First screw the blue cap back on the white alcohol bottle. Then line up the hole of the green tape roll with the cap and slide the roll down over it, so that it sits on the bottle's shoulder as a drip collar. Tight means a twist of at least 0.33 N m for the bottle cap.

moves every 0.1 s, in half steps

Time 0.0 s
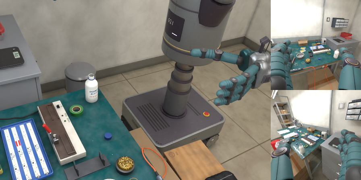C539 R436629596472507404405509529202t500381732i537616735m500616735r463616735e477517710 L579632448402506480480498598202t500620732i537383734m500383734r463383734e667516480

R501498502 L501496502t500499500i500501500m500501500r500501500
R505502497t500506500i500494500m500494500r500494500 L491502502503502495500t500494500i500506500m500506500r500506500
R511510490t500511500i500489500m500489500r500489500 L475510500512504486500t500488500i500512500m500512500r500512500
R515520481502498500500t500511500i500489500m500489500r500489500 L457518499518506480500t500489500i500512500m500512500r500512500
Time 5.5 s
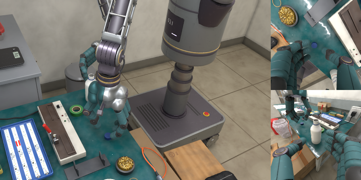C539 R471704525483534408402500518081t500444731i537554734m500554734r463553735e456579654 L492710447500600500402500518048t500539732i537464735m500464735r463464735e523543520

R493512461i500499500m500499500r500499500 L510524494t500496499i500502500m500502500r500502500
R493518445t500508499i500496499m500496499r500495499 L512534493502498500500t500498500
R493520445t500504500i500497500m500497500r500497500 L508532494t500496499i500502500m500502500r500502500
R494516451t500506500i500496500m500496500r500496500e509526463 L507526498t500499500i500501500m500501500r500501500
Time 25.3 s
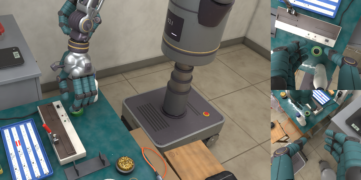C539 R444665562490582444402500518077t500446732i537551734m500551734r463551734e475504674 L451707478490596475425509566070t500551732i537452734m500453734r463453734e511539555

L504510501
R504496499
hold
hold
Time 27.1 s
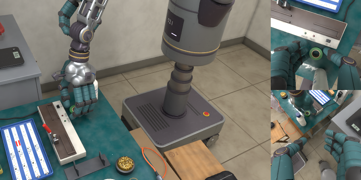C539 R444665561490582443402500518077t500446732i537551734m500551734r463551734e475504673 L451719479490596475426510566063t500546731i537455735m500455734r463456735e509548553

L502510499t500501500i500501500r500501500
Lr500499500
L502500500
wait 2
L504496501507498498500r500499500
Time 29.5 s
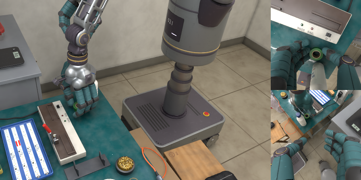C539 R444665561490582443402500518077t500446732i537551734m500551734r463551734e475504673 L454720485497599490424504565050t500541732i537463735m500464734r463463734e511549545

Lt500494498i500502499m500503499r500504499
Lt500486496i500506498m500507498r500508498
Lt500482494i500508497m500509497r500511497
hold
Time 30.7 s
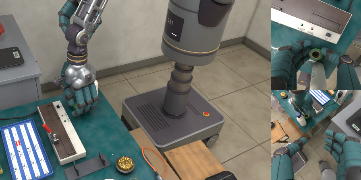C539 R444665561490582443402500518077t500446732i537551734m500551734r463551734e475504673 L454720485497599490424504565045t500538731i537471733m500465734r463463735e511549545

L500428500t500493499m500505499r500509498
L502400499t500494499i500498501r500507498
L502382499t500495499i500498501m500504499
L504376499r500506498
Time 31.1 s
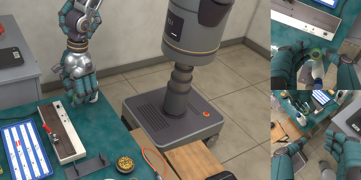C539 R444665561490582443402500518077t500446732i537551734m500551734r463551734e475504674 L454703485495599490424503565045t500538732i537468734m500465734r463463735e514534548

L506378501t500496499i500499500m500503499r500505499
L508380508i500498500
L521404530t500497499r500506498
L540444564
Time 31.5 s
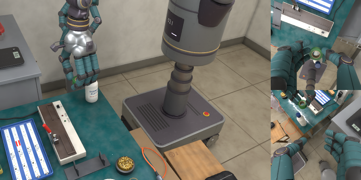C539 R444665561490582443402500518077t500446732i537551734m500551734r463551734e475504674 L455680487495599490424503565046t500539732i537467734m500465734r463463735e519517553

L552484581t500496499
L547502576t500494498i500501499
L531504549t500492498i500502500m500504500r500506499
L515502522i500502500m500504499r500507498
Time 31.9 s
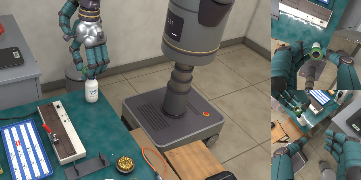C539 R444665561490582443402500518077t500446732i537551734m500551734r463551734e475505674 L464679501495599489424503565046t500539732i537467733m500465734r463464734e522508562

L507500504t500491498i500502500m500505499r500508498
hold
Lt500492498
L502496500502498499500t500493498m500504499
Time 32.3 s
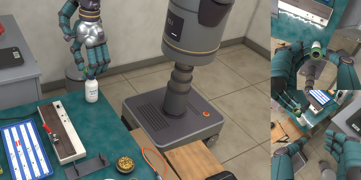C539 R444665561490582443402500518077t500446732i537551734m500551734r463551734e475504673 L464679502496599490424504565045t500538732i537469733m500465734r463464735e522509562

Lt500494498r500507498
L504498501500500500500i500499500
L507502504t500494499
L509504504
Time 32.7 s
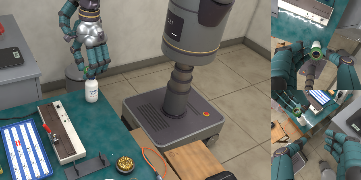C539 R444665561490582443402500518077t500446732i537551734m500551734r463551734e475504673 L465680502497599490424504565045t500539732i537468733m500465734r463464734e522509562

L505506503
L504506501t500493498
L504508501
L504508499t500494498
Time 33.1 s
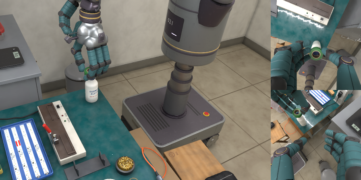C539 R444665561490582443402500518077t500446732i537551734m500551734r463551734e475504673 L465682503497599490424504565045t500539732i537468733m500465734r463464734e521510562

L504510499
L502510499
L502516499t500493498i500501500
L502520499t500491498r500507499
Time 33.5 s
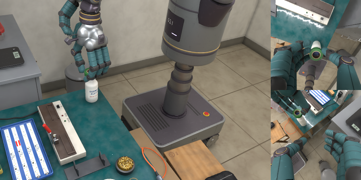C539 R444665561490582443402500518077t500446732i537551734m500551734r463551734e475504673 L465684503497599490424504565045t500539732i537468733m500466734r463464734e520512562

L504522499
L506520500i500501500r500509499
L506520500r500510498
L502508499
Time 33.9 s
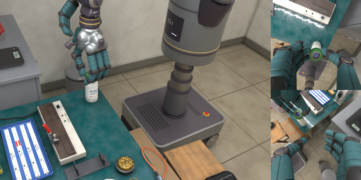C539 R444665561490582443402500518077t500446732i537551734m500551734r463551734e475504673 L465688503497599490424504565044t500538732i537469733m500466734r463462735e519514561

L502504500t500494498r500508498
L504502501t500495499i500499500m500502499
hold
hold
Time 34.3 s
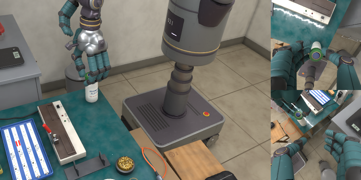C539 R444665561490582443402500518077t500446732i537551734m500551734r463551734e475504673 L465689503497599490424504565044t500539732i537469733m500466734r463462735e519515560

Lt500495499r500509498
Lm500502500
L502498499501500502500
L503498497504500507500
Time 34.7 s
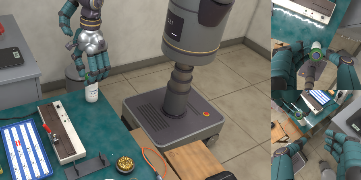C539 R444665561490582443402500518077t500446732i537551734m500551734r463551734e475504673 L465689503496599490424503565044t500539732i537468733m500466734r463462735e519515560

L505498495509500515500
L508498494510500517500
L510498494512500517500t500495499i500499500r500508498
L507500498511500515500m500501499r500507498
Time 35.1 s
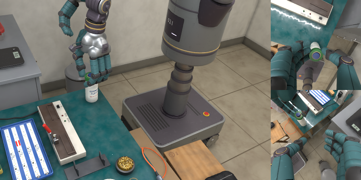C539 R444665561490582443402500518077t500446732i537551734m500551734r463551734e475504673 L465690502487599496424493565044t500539732i537468733m500466734r463462735e525510546

L505500497509500513500
L502502499r500509498
L503502497
Lt500494499i500501500m500502500
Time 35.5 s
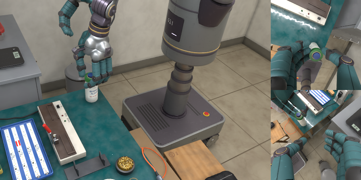C539 R444665561490582444402500518077t500446732i537551734m500551734r463551734e475504673 L465691502482598500425486564045t500539732i537468733m500466734r463462735e529509537

L502498500502498500500r500510497
L502498500
Lr500508498
hold
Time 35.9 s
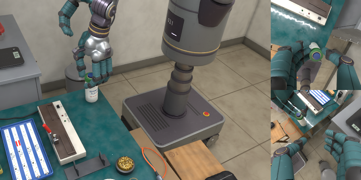C539 R444665561490582443402500518077t500446732i537551734m500551734r463551734e475504673 L465691502482598500424486564044t500539732i537468733m500467734r463463735e529509536

Lt500495499i500499501m500501500
Lt500497499i500499500r500504499
Lt500501500i500501500m500501500r500501500
Li500500499m500499500r500499500
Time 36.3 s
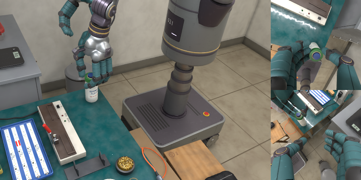C539 R444665561490582443402500518077t500446732i537551734m500551734r463551734e475504673 L465691502482598500424486564045t500540732i537468734m500466734r463462735e529509536

Lt500502500i500498500m500498500r500499500
Lt500502500i500497500m500497500r500498500
Lt500503500i500496500m500497500r500497500
Lt500508500i500489501m500490500r500491500
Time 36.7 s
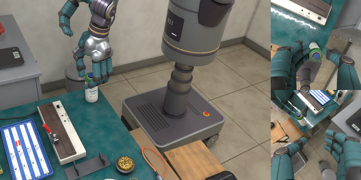C539 R444665561490582443402500518077t500446732i537551734m500551734r463551734e475504673 L465691502482598500424486564050t500542732i537466734m500464734r463459735e529509536

Lt500511500i500485501m500486500r500486499
Li500487501r500491500
Lr500497500
Lr500501500
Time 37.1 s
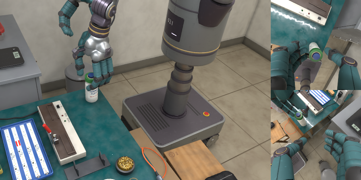C539 R444665561490582443402500518077t500446732i537551734m500551734r463551734e475504673 L465691502482598500424486564073t500552732i537451735m500451735r463448735e529509536

hold
L502486500i500499500
L504470501
L506446500
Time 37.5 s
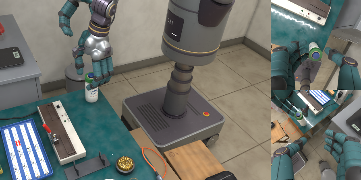C539 R444665561490582443402500518077t500446732i537551734m500551734r463551734e475504673 L465689502481598500424485564075t500553732i537450735m500450735r463449735e530507537

L511426497
L530420487497500503500
L557430479491498512500
L582448469485498517500
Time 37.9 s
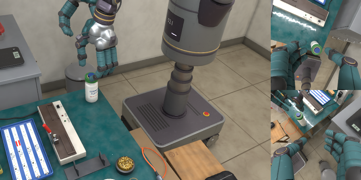C539 R444665561490582443402500518077t500446732i537551734m500551734r463551734e475504673 L470675500478597497425485564075t500553732i537450735m500450735r463449735e540495537

L591460467485496519500
L589468467487496519500
L587472466487496517500e614476399
L583472467488498515500e604484417
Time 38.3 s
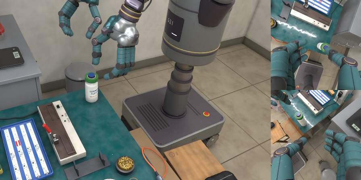C539 R444665561490582444402500518077t500446732i537551734m500551734r463551734e475504674 L487667493464592485425482564075t500553732i537450735m500450735r463449735e563485519

L568474476492500515500e586490439
L552478482495498511500e565498455
L529488491499498506500e534502473
hold
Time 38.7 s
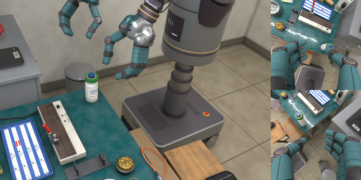C539 R444665561490582444402500518077t500446732i537551734m500551734r463551734e475505673 L497663488457588479427479565075t500553732i537450735m500450735r463449735e577483510

hold
hold
hold
L504496501
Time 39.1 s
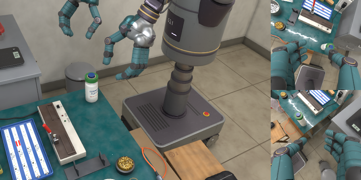C539 R444665561490582444402500518077t500446732i537551734m500551734r463551734e475504673 L497663488457588480427479564075t500553732i537450735m500450735r463449735e577483510

hold
L503496503
hold
hold
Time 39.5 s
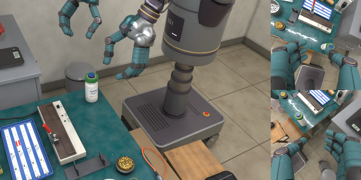C539 R444665561490582444402500518077t500446732i537551734m500551734r463551734e475504673 L497663489457588480427479565075t500553732i537450735m500450735r463449735e577483510

hold
hold
hold
hold
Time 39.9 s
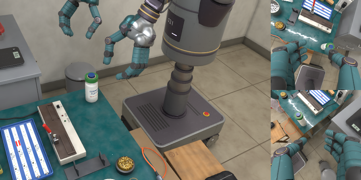C539 R444665561490582444402500518077t500446732i537551734m500551734r463551734e475504673 L497663489457588480427479565075t500553732i537450735m500450735r463449735e577483510

hold
hold
hold
hold
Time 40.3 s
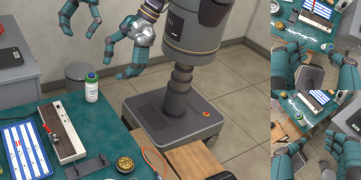C539 R444665561490582444402500518077t500446732i537551734m500551734r463551734e475504673 L497663489457588480427479565075t500553732i537450735m500450735r463449735e577483510

done
